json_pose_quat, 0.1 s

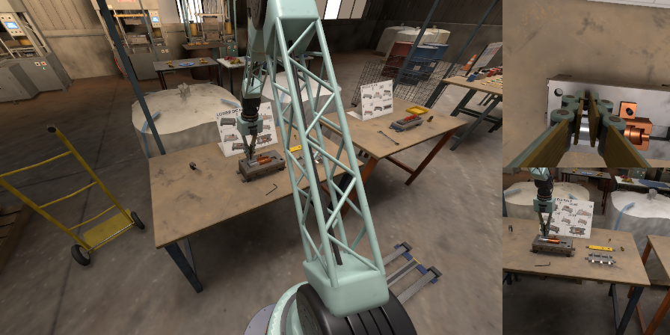R 829 -182 116, 0 1 -100, -4 -100 -1, 7. Base. Camera 56 174 775, 67 -32 -67, -43 -90 0
{"arm": {"position": [0.829, -0.182, 0.116], "rotation": [0.003, -1.000, 0.019, 0.000], "gripper": 0.007}, "base": [0.000, 0.000, 0.000]}

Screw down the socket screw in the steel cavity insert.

{"arm": {"position": [0.828, -0.186, 0.116], "rotation": [0.001, -0.980, 0.198, -0.001], "gripper": 0.000}}
